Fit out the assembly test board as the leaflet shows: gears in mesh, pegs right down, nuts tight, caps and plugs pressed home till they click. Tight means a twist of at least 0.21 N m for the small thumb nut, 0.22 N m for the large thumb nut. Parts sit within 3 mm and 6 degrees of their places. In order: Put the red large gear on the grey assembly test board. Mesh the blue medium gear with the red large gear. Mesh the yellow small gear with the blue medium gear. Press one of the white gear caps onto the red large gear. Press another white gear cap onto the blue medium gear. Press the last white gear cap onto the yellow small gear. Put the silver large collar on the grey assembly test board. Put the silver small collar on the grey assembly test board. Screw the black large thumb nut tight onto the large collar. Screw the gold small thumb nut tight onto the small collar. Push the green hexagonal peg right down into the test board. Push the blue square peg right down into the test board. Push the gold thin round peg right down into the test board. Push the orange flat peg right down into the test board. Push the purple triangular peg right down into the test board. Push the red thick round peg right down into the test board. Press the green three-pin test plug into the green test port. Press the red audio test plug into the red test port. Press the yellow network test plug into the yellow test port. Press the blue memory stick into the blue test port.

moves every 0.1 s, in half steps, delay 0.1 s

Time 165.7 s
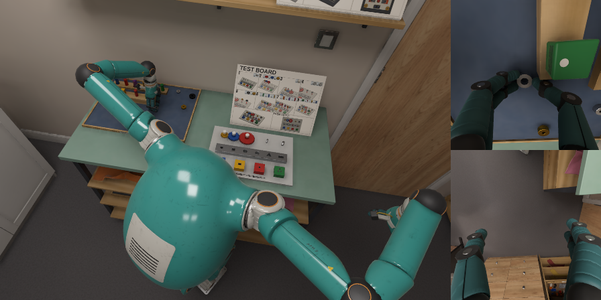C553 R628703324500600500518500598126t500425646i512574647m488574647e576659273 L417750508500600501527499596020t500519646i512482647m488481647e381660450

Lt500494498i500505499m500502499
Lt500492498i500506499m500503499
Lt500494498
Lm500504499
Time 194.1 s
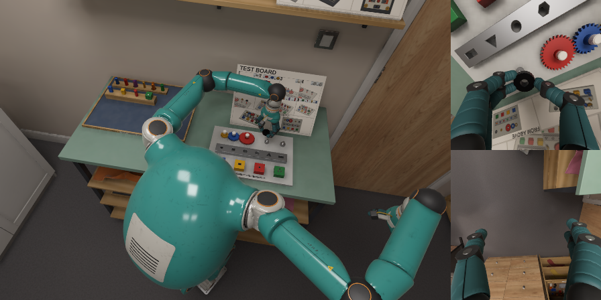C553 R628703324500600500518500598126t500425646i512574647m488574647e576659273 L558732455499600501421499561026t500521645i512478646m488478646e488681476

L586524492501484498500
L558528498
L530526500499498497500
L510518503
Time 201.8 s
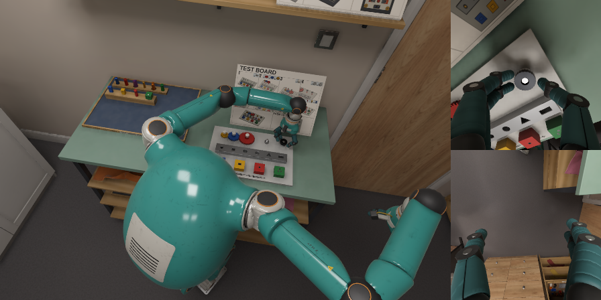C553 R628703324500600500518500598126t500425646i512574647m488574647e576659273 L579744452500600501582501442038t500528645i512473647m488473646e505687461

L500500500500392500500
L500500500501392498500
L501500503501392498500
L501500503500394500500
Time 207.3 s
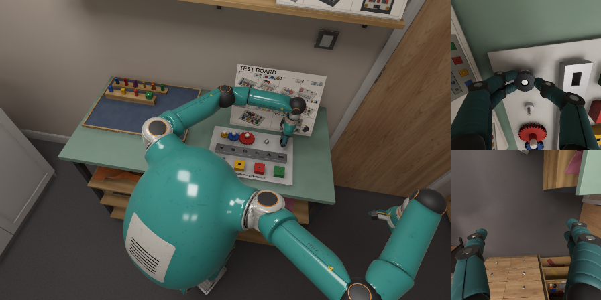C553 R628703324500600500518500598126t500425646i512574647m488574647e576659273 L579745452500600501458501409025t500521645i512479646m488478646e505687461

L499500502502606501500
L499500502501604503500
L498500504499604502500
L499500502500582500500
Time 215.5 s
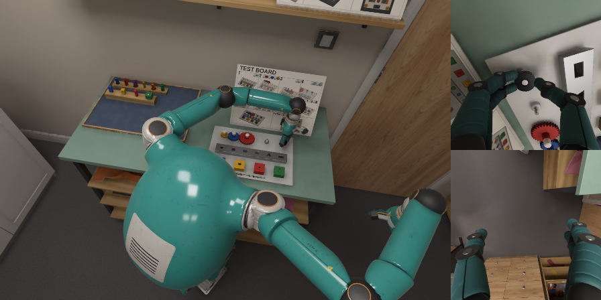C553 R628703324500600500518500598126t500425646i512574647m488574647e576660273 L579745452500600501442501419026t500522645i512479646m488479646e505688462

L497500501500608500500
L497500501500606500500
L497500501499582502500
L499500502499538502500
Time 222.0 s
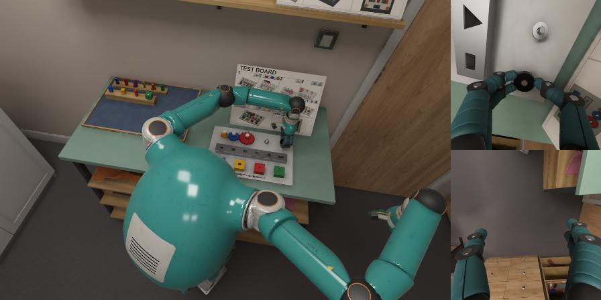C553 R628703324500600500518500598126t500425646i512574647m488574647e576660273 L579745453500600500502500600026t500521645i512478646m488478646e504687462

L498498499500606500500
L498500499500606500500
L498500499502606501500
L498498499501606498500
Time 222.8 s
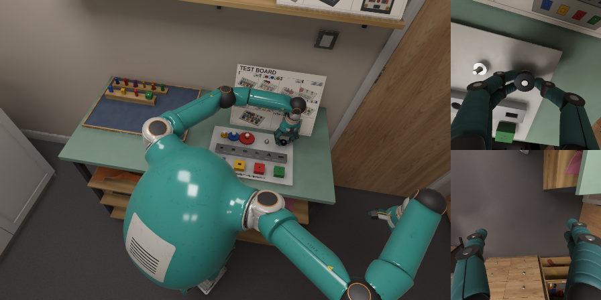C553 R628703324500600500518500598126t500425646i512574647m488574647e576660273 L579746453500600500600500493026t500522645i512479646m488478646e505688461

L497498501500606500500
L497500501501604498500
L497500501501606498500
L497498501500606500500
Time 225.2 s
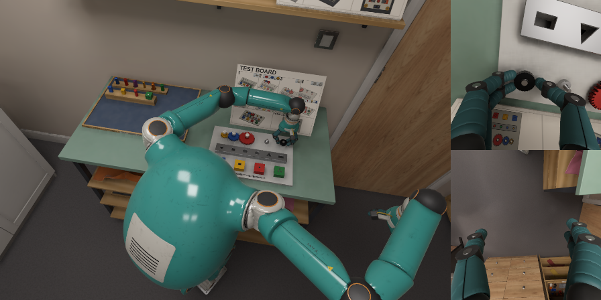C553 R628703324500600500518500598126t500425646i512574647m488574647e576660273 L579746453500600501400500498031t500524645i512476647m488476647e504688462

L500500500500428500500i500498500m500498500
L501500498500410500500
L501500498500404500500
L501500498500404500500t500501500
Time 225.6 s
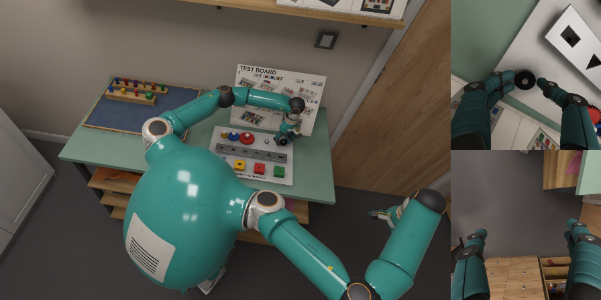C553 R628703324500600500518500598126t500425646i512574647m488574647e576660273 L578746453500600501415501448036t500527645i512474647m488473647e504688462

L501500498500402500500
L500500500500402500500t500501500
L500500500500402500500t500501500m500499500
L502500501500402500500i500499500
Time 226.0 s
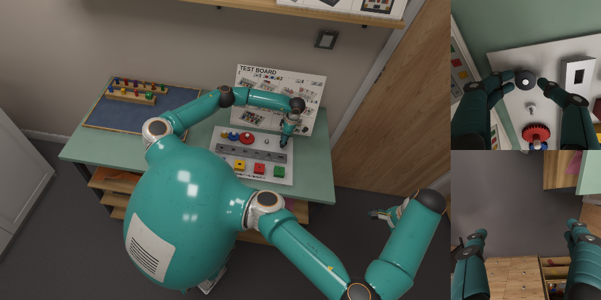C553 R628703324500600500518500598126t500425646i512574647m488574647e576660273 L579746453500600501472501404037t500528645i512473647m488473647e504688462

L502500501500402500500
L500500500500402500500
L500500500500402500500
L502500501500402500500
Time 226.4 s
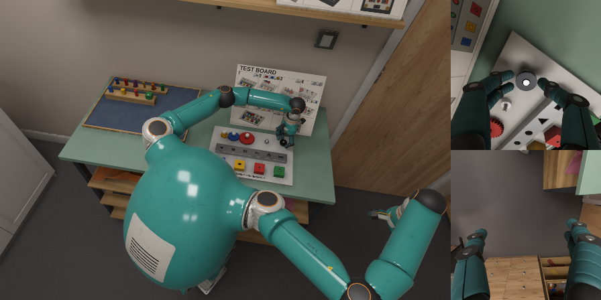C553 R628703324500600500518500598126t500425646i512574647m488574647e576660273 L579746453500600501545500411039t500528645i512473647m488473647e505688462

L502500501500402500500
L500500500500402500500
L499500502500402500500
L499500502500404500500
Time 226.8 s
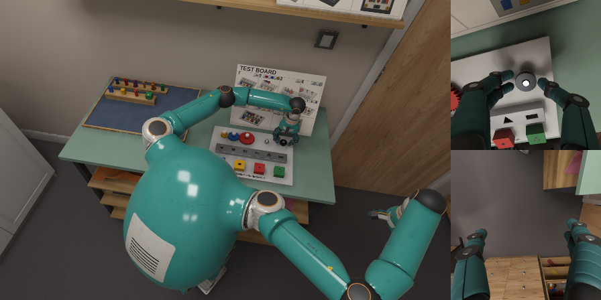C553 R628703324500600500518500598126t500425646i512574647m488574647e576660273 L579746453500600501594500465039t500528645i512472647m488473647e505688462

L500500500500422500500
L500500500500444500500
L500500500500464500500
L500500500500480500500
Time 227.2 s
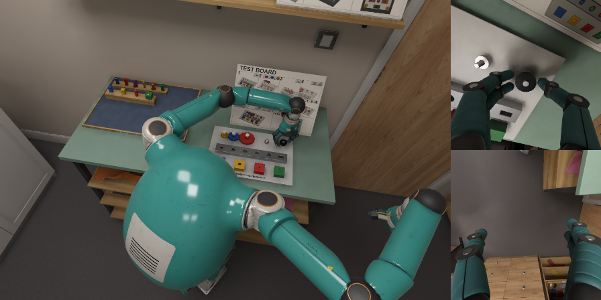C553 R628703324500600500518500598126t500425646i512574647m488574647e576660273 L579746453501600501597499524039t500528645i512472647m488473647e504687462

hold
hold
L502502501
L503502499
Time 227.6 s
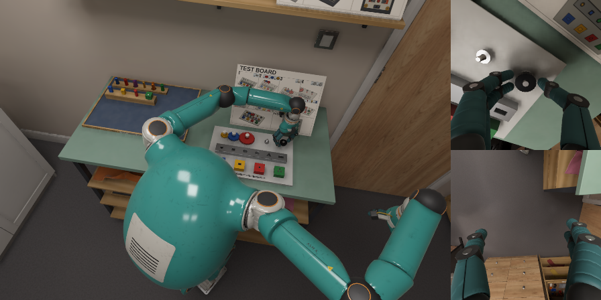C553 R628703324500600500518500598126t500425646i512574647m488574647e576660273 L579746453501600501595499532039t500528645i512472647m488473647e504687462

hold
hold
hold
Lt500495500i500505500m500505500
hold
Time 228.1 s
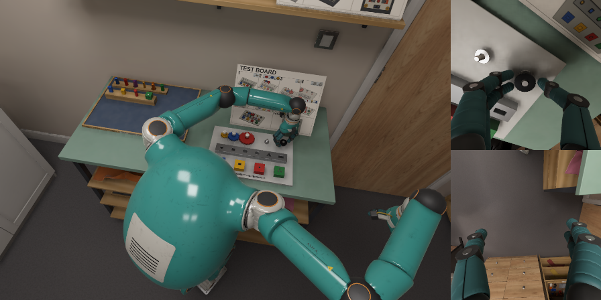C553 R628703324500600500518500598126t500425646i512574647m488574647e576660273 L579746453501600501595499532038t500528645i512473647m488473647e505688462

Lt500495500i500505500m500505500
Lt500495500i500505500m500505500
Lt500501500i500505500m500501500
Lt500495499i500504499m500504499
Lt500485494i500511496m500512496
Lt500476490i500517493m500518493
L500500500500512500500t500481492i500514495m500515495
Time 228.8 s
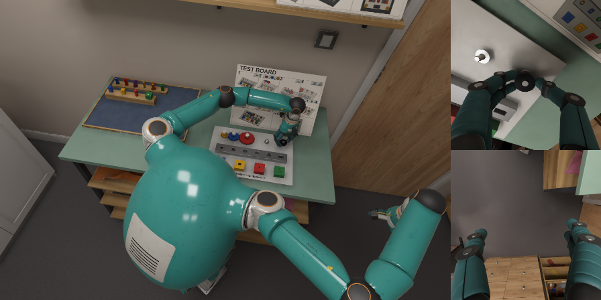C553 R628703324500600500518500598126t500425646i512574647m488574647e576660273 L579746453501600501595499532027t500523645i512479647m488478647e505688462

L500500500500534500500t500482493
L500500500500560500500
L501500498500586500500
L501500498500598500500
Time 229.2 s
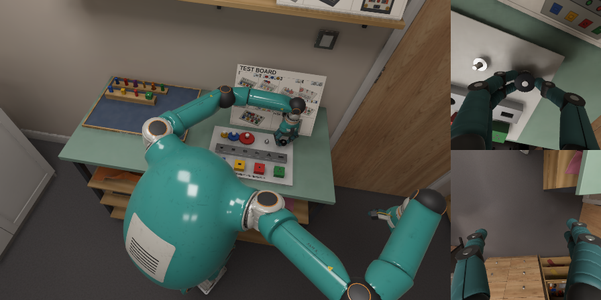C553 R628703324500600500518500598126t500425646i512574647m488574647e576660273 L579746453501600501600499507026t500522645i512479646m488478646e505688461

L501500498500602500500
L500500500500606500500
L498500499500606500500
L498500499500604500500
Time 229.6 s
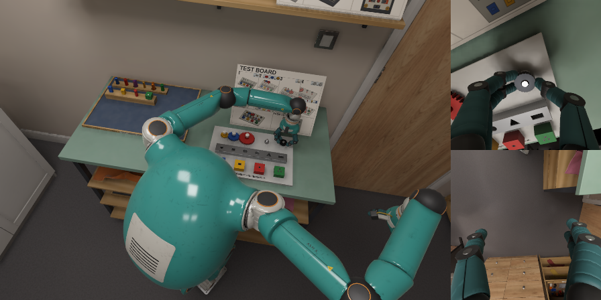C553 R628703324500600500518500598126t500425646i512574647m488574647e576660273 L579746453500600501576500435026t500522645i512479646m488478646e505688461

L498500499500604500500
L498500499500604500500
L498500499500604500500
L498500499500596500500t500480492i500514495m500515495
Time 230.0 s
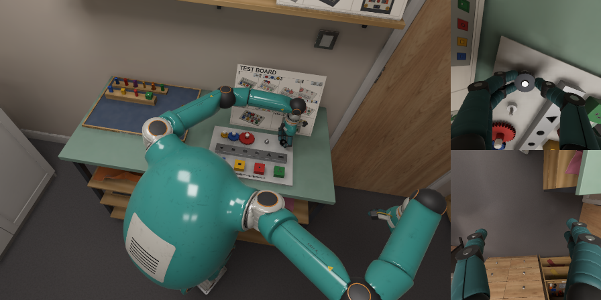C553 R628703324500600500518500598126t500425646i512574647m488574647e576660273 L579746452500600501497501400026t500522645i512479646m488478646e505688461

L498500499498586499500
L499500502498570499500
L500500500500552500500t500478491i500517494m500517494
L500500500500534500500t500476489i500519493m500519493
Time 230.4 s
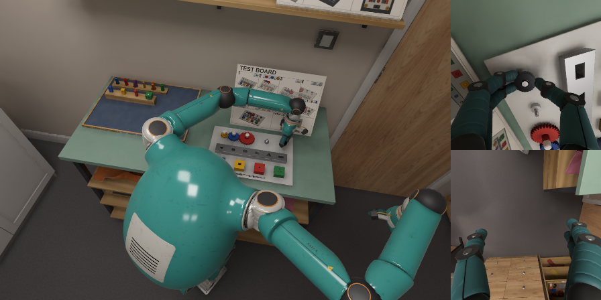C553 R628703324500600500518500598126t500425646i512574647m488574647e576660273 L579746452500600500446500416026t500522645i512479646m488479646e505688462

L500500500500516500500t500475488i500520492
L500500500500506500500
Lt500475489
hold
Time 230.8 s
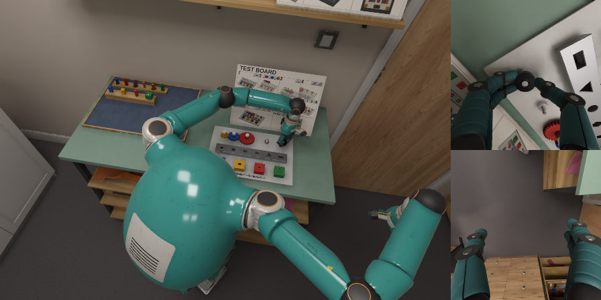C553 R628703324500600500518500598126t500425646i512574647m488574647e576660273 L579746452500600501434501425026t500522645i512479646m488479646e505688462

Lt500487496i500510497m500510497
Lt500500499i500501500m500501500
Lt500501500i500499500m500499500
Lt500502500i500498500m500497500
Lt500503500i500496500m500496500
Lt500506500i500493500m500493500
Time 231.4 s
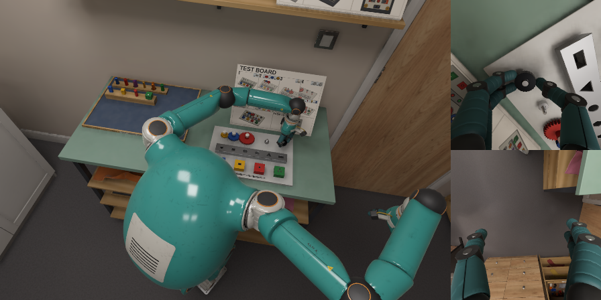C553 R628703324500600500518500598126t500425646i512574647m488574647e576660273 L579746452500600501433501425031t500525645i512477647m488477646e505688462

Lt500506500m500493500
Lt500504500m500496500
hold
hold
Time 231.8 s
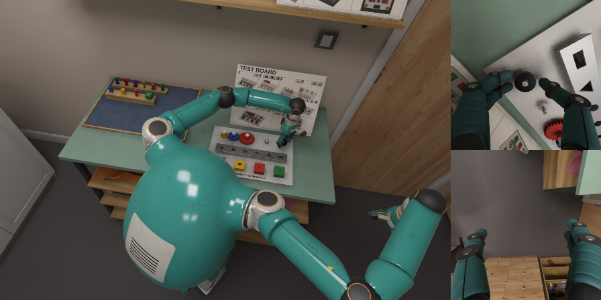C553 R628703324500600500518500598126t500425646i512574647m488574647e576660273 L579746452500600501433501426044t500531645i512470647m488470647e505688462

L500488500
L500468500
L478452499500494500500
L443448496500484500500
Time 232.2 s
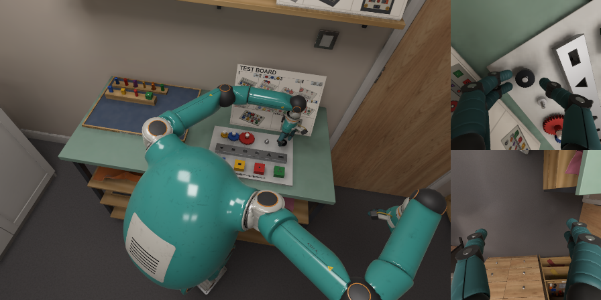C553 R628703324500600500518500598126t500425646i512574647m488574647e576660273 L578741452500600501434501425044t500531645i512470647m488470647e505686462

L410454501500468500500
L387470507500452500500
L377486517499442502500
L376494528499436502500
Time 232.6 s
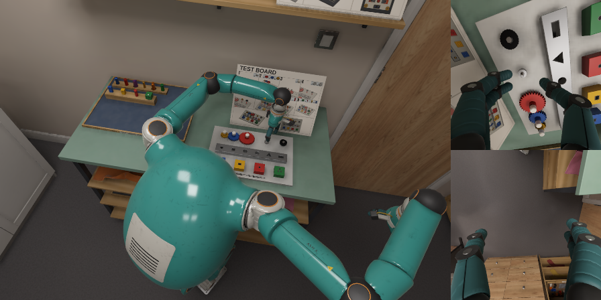C553 R628703324500600500518500598126t500425646i512574647m488574647e576660273 L558733453501600501457502410044t500531645i512470647m488470647e490681475

L379498539499436502500
L381498547498436504500
L385500556498436504500
L388502564499438502500
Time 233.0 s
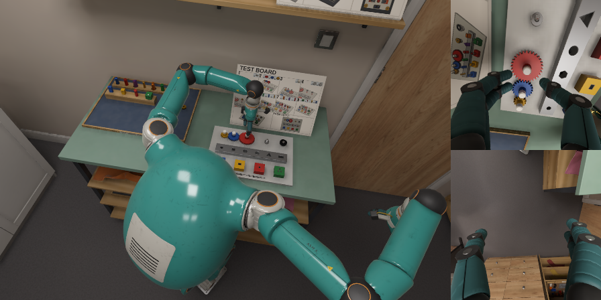C553 R628703324500600500518500598126t500425646i512574647m488574647e576660273 L528732463500600501510501401044t500531645i512470647m488470647e458680488

L392502569499438502500
L395502572499438502500e378482497
L399500573500438500500
L400500575500438500500
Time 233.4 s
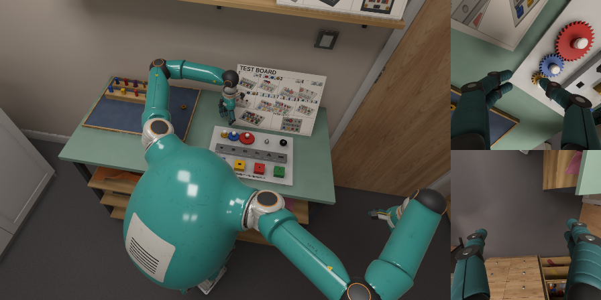C553 R628703324500600500518500598126t500425646i512574647m488574647e576660273 L507733477500600501549501413044t500531645i512470647m488470647e437678488

L401500578500438500500
L399500577501438503500
L399502573501440503500
L397504572500438500500
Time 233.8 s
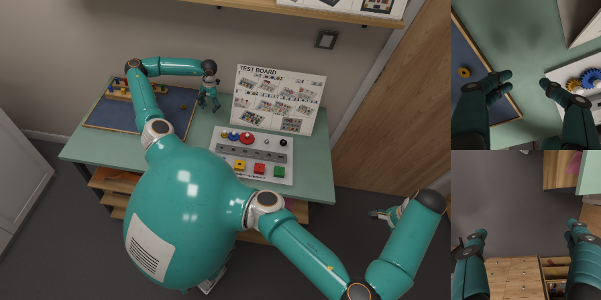C553 R628703324500600500518500598126t500425646i512574647m488574647e576660273 L484733494500600501584501446044t500531645i512470647m488470647e413675482

L397510567500442500500
L399518561502446501500
L411526547502458501500
L434532530500478500500
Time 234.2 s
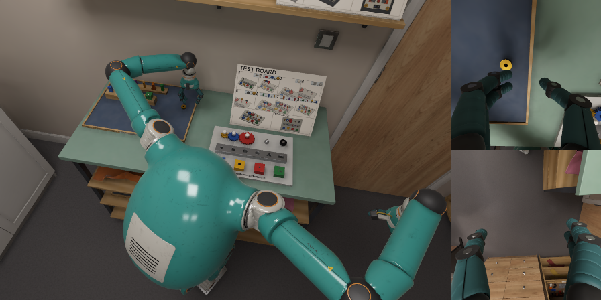C553 R628703324500600500518500598126t500425646i512574647m488574647e576660273 L462736508500600501599500486044t500531645i512470647m488470647e398671472

L458530518500490500500
L482522508
L495514502
L498508499
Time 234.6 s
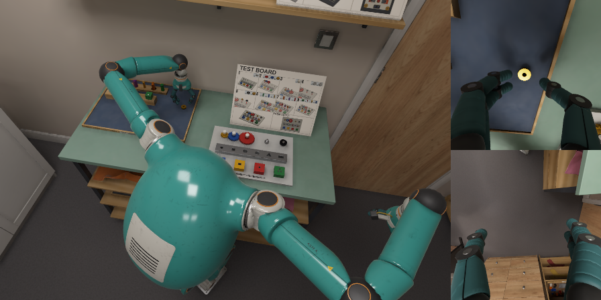C553 R628703324500600500518500598126t500425646i512574647m488574647e576660273 L454741511500600501600500493044t500531645i512470647m488470647e393670469

L500504500
hold
hold
hold
L501510498502486501500i500501500m500501500
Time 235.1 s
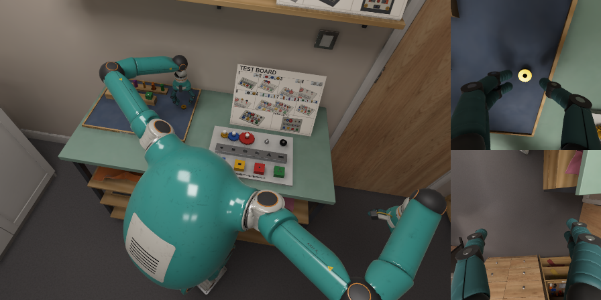C553 R628703324500600500518500598126t500425646i512574647m488574647e576660273 L454742511500600501600500493044t500531645i512470647m488470647e393670469

L501520498502474501500t500493499i500506499m500506499
L498526499501474503500t500497500i500504500m500503500
L498526499499478502500t500494499i500505499m500505499
L500524500500488500500t500486496i500512497m500512497
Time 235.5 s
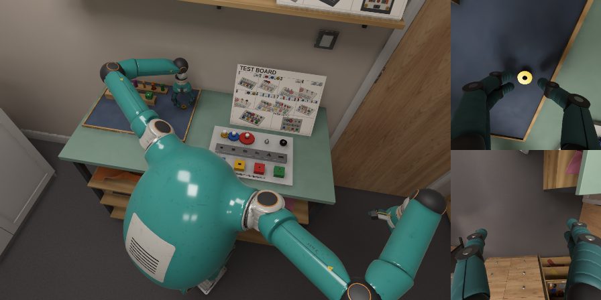C553 R628703324500600500518500598126t500425646i512574647m488574647e576660273 L454746511499600502600501508037t500527645i512474646m488473646e394671469

L500518500t500497500i500503500m500503500
L500510500t500504502i500497501m500497501
L500506500t500509503i500493502
Lt500505501i500496501m500496501
